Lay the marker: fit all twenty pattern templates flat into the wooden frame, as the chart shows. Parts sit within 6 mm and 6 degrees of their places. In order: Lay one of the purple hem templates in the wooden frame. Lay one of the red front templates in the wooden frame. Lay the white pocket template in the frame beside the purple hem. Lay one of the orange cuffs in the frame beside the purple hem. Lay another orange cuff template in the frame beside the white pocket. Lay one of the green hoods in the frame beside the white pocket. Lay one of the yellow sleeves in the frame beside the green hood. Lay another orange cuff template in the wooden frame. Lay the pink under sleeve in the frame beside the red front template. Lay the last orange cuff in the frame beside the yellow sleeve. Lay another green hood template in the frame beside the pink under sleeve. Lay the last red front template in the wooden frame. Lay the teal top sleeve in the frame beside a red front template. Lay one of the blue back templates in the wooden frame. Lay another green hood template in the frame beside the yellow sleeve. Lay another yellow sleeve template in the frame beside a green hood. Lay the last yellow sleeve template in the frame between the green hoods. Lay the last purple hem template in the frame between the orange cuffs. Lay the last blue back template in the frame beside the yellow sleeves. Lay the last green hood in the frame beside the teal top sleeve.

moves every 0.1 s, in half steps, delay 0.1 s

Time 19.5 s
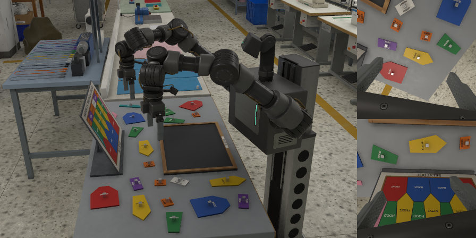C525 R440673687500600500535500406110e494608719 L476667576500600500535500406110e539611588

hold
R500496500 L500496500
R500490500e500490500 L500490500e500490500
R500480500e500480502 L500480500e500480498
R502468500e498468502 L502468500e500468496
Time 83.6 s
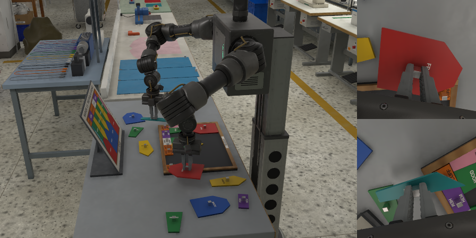C525 R467725725500600500599500485012e469626779 L515725601500600500401500515012e509632546

B450495578
B452495572
B460496561
R500500502 B469497545
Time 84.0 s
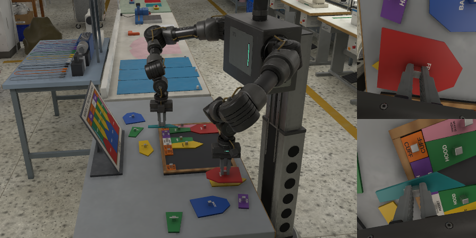C525 R479724706500600500600500505012e469626759 L551725595499600500400499495012e555632539

L494500500 B480498529
R494504504 L492500502
hold
hold
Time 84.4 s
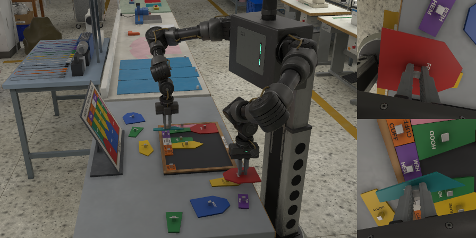C525 R482725702500600500600500510012e470626754 L559725594500600500401500490012e567632539

L498500500
hold
R504496500
hold
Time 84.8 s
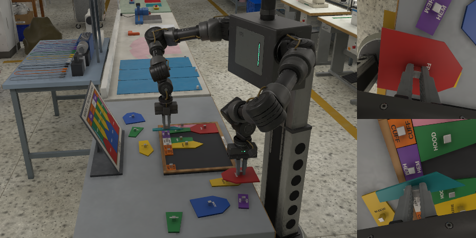C525 R482725702500600500600500510012e470626754 L559725594500600500401500490012e567632539

hold
hold
hold
hold
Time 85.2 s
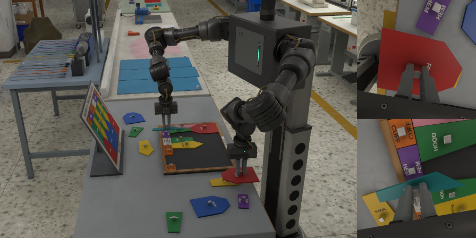C525 R482725703500600500600500510012e470626755 L559725594500600500400500490012e566632539

L494498516 B500500500
L483500536
L469500567
L460500591e393502584
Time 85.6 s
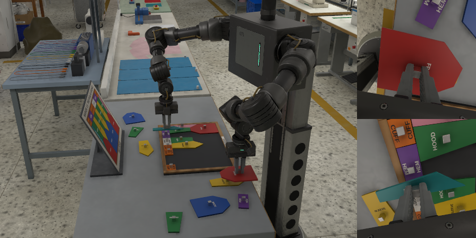C525 R482725702500600500600500510012e470625755 L556725600500600500401500490012e559633544

L452498609e376492614
L448498619e382490622
L446498621e402498628
L448500619e414484631
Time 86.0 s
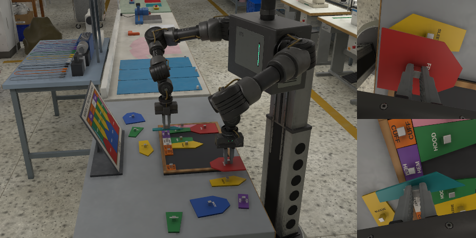C525 R482725703500600500600500510012e470626755 L546725622500600499401500490012e537632567

L454508605e434488615
L463518581502502500500e462504587
L477534554e487526550
L488542528
